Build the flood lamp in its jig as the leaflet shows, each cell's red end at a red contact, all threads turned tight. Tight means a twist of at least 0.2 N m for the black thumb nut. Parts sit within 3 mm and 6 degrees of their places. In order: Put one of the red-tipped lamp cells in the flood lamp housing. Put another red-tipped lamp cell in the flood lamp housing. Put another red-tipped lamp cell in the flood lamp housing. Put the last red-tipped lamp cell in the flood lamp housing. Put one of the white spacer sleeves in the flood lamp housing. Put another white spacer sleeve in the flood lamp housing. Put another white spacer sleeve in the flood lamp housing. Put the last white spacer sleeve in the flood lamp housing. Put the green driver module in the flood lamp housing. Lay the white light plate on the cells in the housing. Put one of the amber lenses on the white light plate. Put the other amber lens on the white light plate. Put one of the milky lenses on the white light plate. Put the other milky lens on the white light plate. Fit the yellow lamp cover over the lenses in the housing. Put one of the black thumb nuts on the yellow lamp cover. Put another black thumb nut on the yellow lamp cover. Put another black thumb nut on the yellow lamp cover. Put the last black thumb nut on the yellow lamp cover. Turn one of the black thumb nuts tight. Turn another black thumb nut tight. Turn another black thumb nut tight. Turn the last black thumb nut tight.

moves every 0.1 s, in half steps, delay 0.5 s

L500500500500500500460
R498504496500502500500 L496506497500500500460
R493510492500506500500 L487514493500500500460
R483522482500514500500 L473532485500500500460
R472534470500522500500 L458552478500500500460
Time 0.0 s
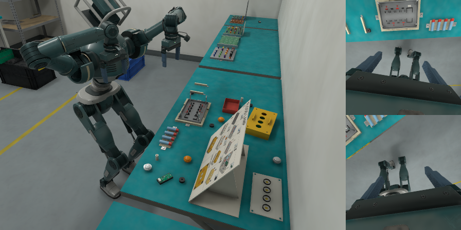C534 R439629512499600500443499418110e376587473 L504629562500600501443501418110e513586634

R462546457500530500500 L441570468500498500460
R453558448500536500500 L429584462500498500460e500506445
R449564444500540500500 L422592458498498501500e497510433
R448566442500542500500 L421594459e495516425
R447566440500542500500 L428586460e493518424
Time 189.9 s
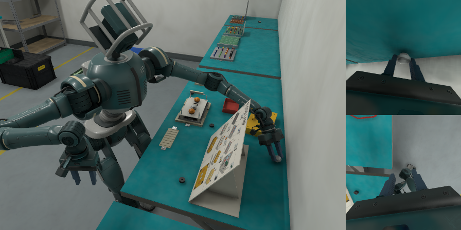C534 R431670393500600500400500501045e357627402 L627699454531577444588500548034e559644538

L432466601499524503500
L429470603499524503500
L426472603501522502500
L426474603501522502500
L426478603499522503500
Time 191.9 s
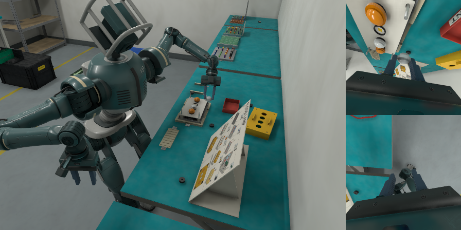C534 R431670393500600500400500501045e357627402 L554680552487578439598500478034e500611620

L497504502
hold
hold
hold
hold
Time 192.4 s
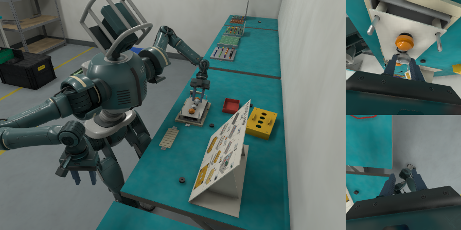C534 R431670393500600500400500501045e357627402 L541688557480577439595500468034e493610621

hold
hold
L494502499
L490506499
L493512500
L497514499
L500512500
L500508500
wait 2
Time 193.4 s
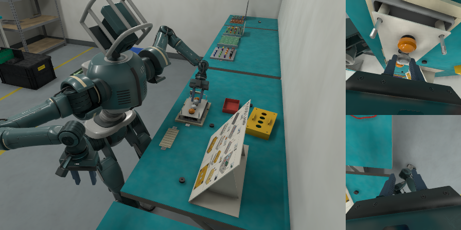C534 R431670393500600500400500501045e357627402 L539689558480577439595500468034e493610621

hold
L500504500500500500510
hold
hold
hold
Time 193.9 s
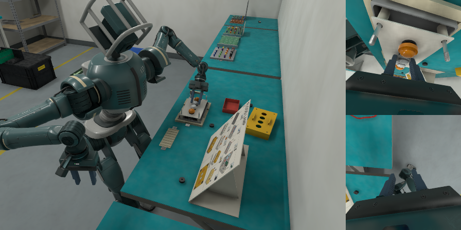C534 R431670393500600500400500501045e357627402 L539691558479577439595500468034e494611621

L499496498
L500486500
L500474500500500500540
L502466499503500501540
L505462497504502499540
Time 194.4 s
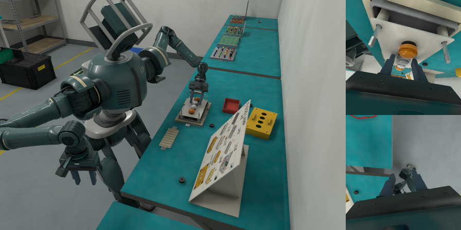C534 R431670393500600500400500501045e357627402 L539692558479577439595500468044e494611621

L523466492509504496540
L547472484513504494540
L574482471517506494538
L595492462520506494500
L605500456522506493500e611538473
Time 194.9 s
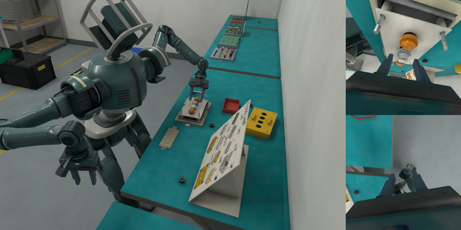C534 R431670393500600500400500501045e357627402 L539686557479577440595501468058e492609621

L609504455521506491500
L612506456520506490500
L610510457518504491500
L612508456520504490500
L612508456520506490500
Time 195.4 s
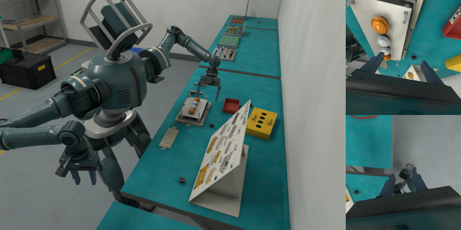C534 R431670393500600500400500501045e357627402 L557681551481587454593501463103e506609619

L612508456520506490500
L613508458520506490500
L613508458520506487500
L611510459520506487500
L599512465520506487500
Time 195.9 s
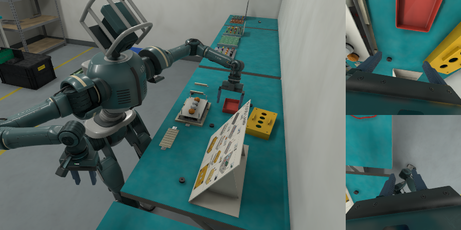C534 R431670393500600500400500501045e357626402 L586682539486595471591501459110e534623605

L586514471518506488500
L562514481517506489500
L538512489513504491500
L522510497510504493500
L510508501
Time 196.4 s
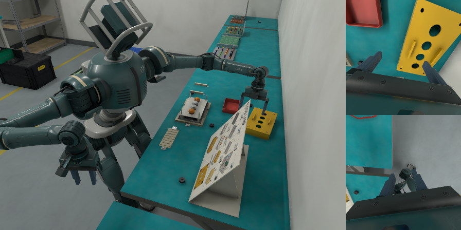C534 R431670393500600500400500501045e357626402 L616685528493599488589500454110e554634577

L504504502
hold
hold
hold
hold
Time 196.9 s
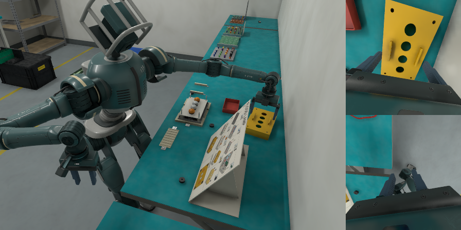C534 R431670393500600500400500501045e357626402 L627688523499600500587501450110e560634556

L502508503501500497500
L503518505501498497500
L503524505
L501524502
L500518500
L500512500
hold
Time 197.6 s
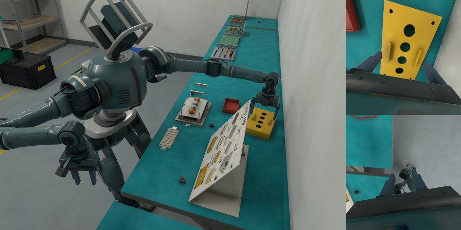C534 R431670393500600500400500501045e357626402 L628689524500600500587500450110e560634556

hold
L500500500500500500460
L500500500500500500460
L500500500500500500460
L500500500500500500460
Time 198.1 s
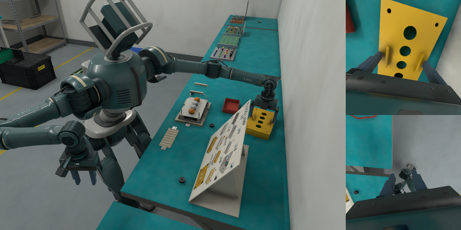C534 R431670393500600500400500501045e357626402 L628694524501600500587499451110e560636556

L500500500500500500490
L500500500500500500490
L500500500500500500490
hold
hold
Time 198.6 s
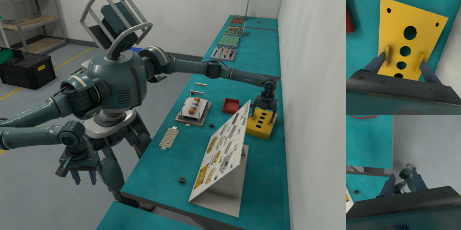C534 R431670393500600500400500501045e357626402 L628694524501600500587499451090e560636556

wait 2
L498488501
L492474503
L472460509500502500500
L448452515500504500500
L423444521500504500500
L407436522498504501500
L393436519498506501500
L385438517498508501500
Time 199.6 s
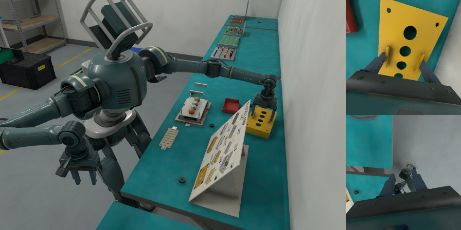C534 R431670393500600500400500501045e357626402 L627691525501600500587499451089e560636558

L381444511499508503500
L378450503498508504500
L374460489498508504500
L372468478498508504500
L375478462498508504500
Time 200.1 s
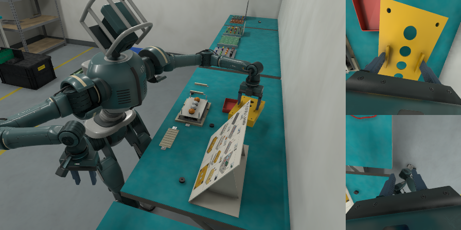C534 R431670393500600500400500501045e357626402 L604676530502600500585498447089e552631581

L381486446498506504500
L388494430499506503500
L393500419499504503500e547510436
L399504411e555510416
L405506405499502503500
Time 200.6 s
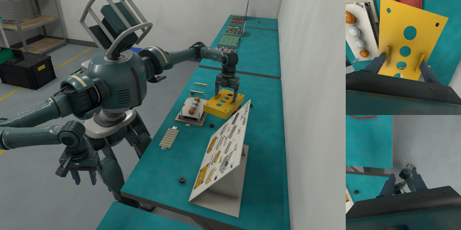C534 R431670393500600500400500501045e357626402 L571665528501600498581498441089e543626596

L410510401501502502500
L411510400
L412508397500502500500e532494351
L416508400e516480356
L424508409500502500500e503484369
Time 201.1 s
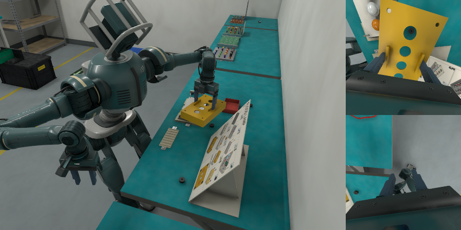C534 R431670393500600500400500501045e357627402 L543665508501600498579498439089e551628584

Re500502500 L437506422501502502500
L455506441
L469504460
L482500476
L491500487
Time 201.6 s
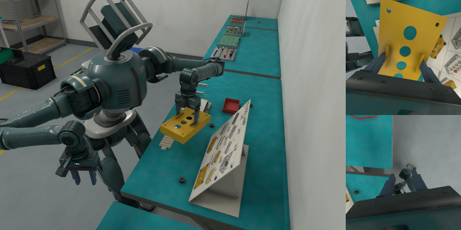C534 R431670392500600500400500501045e357627402 L521667482501600499578499438089e561628547

L496498493
L499498498
hold
hold
B500501501
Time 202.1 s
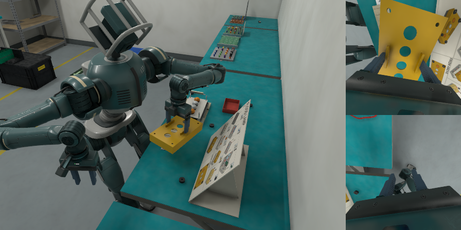C534 R431670393500600500400500501045e357627402 L511669470500600500578499437089e559629526

B499504502
B498508505
B497512508
B497516511
B496520514
B495523516
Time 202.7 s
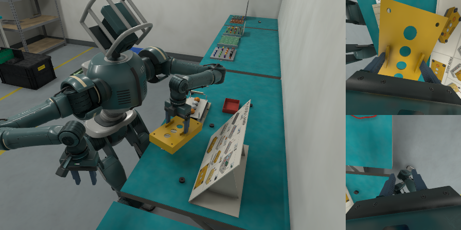C534 R431670393500600500400500500045e357627402 L511669470500600499578499437089e559628526

B494527519
B493530521
B492533523
B492534524
B492536524
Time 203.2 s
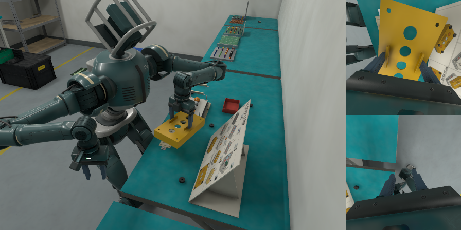C534 R439670400500600500400500497045e364627406 L516669480500600500580499440089e561628536

L500500500502500499500 B492537525
B491538526
B491538527
B491538527
B491538526
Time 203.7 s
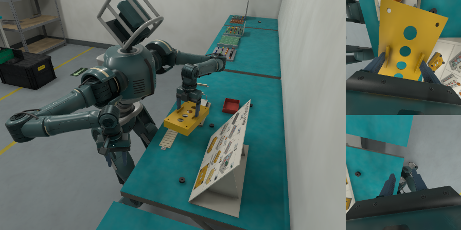C534 R456670416500600500401500488045e379627415 L526669503500600499585499447089e566628561

B492537525
B492535524
L499498498 B493532523
B493530521
B494527519
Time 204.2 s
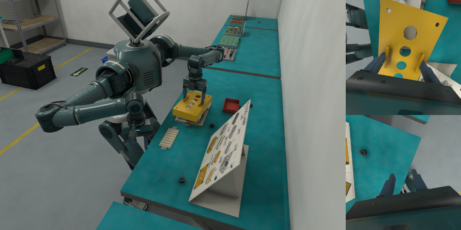C534 R473670437500600500402500479045e398627429 L535669530501600500590499455089e569628592

B494524516
B495520514
B497517511
B498513509
B498508506
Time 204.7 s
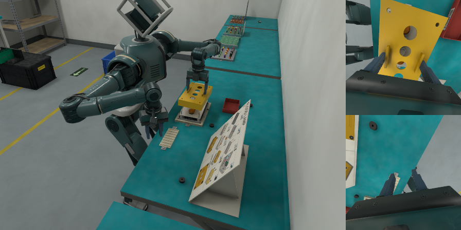C534 R487670457500600500404500470045e413627442 L540669555501600500593499463089e569628620

B499504503
hold
hold
hold
hold
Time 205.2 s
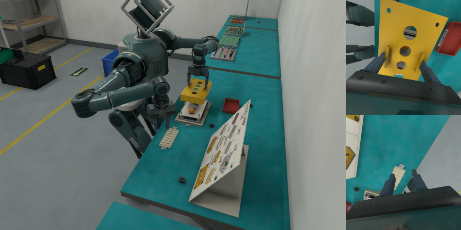C534 R494670468500600500406500466045e421627451 L542669568501600500595499467089e568628636

L495498489e502484489
L490498474e504470474
L484498455e502480452
L480500441e500492438
L481508445498500500500e499500443
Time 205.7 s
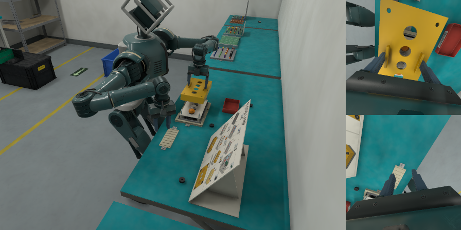C534 R494670469500600500406500466045e421627452 L542669569501600500595499468089e568628637

L485516460
L491532479
L498546490
L500548498
L500536500
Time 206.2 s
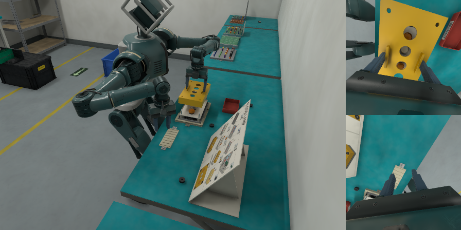C534 R494670469500600500406500466045e421627452 L539669558501600500595500468089e568624628

L498524500
L500512500
L500504500
L500500500
hold
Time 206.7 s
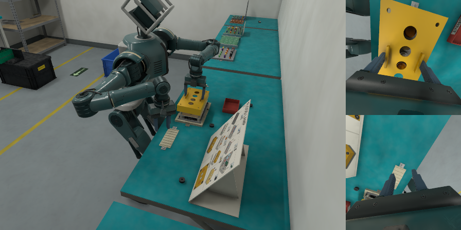C534 R494670469500600500406500466045e421627452 L537679554501600500595499468089e568629622

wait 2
L506502501502500500500
L513506503503498497500
L511514502
L504518501
L500516500
L500510500
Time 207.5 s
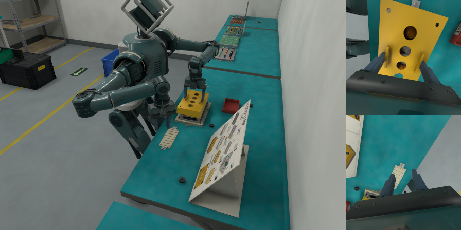C534 R494670469500600500406500466045e421627452 L537682554501600500595499468089e567631622

hold
hold
hold
L500508500
L500516500
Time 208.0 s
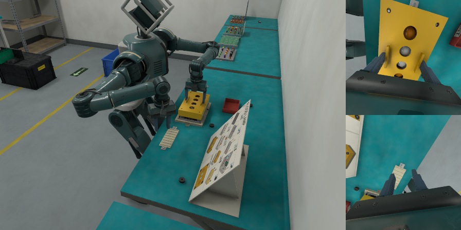C534 R494670469500600500406500466045e421627452 L539685555502600501595499468089e567632623

L500516500
L500510500
hold
hold
L500502500500500500513
hold
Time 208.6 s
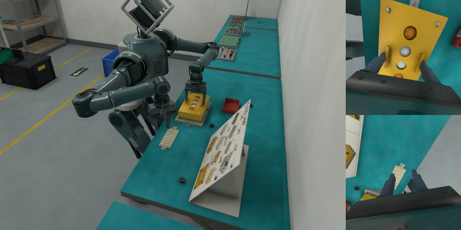C534 R494670469500600500406500466045e421627452 L539688554502600501595499468089e567634623

hold
hold
L500498500
L500488500
L500476500500502500460
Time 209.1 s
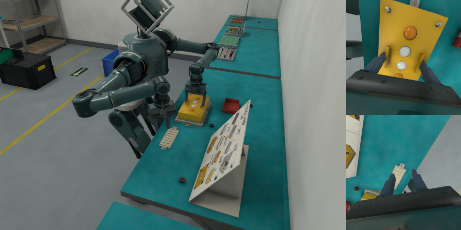C534 R494670469500600500406500466045e421627452 L539689554502600501595498469094e567635623

L500468498498504502460
L503464493497508503460
L516464480491518504460
L526468461485528505463
L539482444480536511500
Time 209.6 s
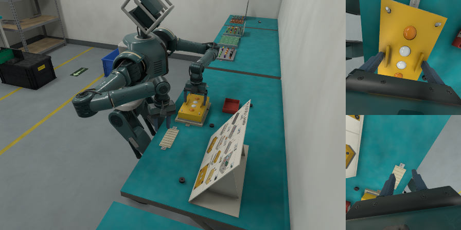C534 R494670469500600500406500466045e421627452 L539688554502600501595498468102e567634623

L546494432478540513500
L549506427478540513500
L549516425481542515500
L549526427481542517500
L544534433483538516500
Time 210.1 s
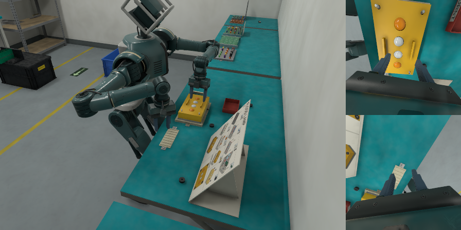C534 R494670469500600500406500466045e421627452 L543679548497600493588499453062e568631623

L536540443485534516500
L525542455489530515500
L514538470492522510500
L503532485493516506500
L499520494497508503500
